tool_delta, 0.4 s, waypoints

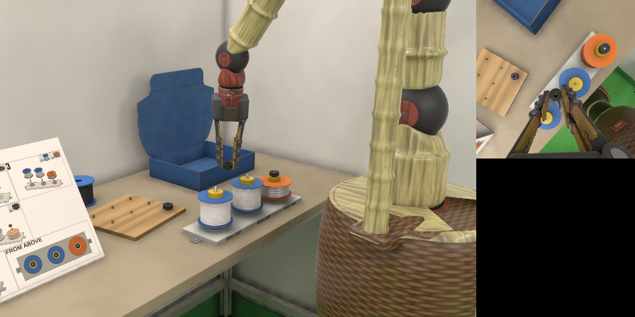R -22 425 1328, -4 99 12, 100 3 6, 26. Base. Camera 596, 0 30 95, 100 -1 0

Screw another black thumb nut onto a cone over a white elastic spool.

R503555499498485473490 B500500500
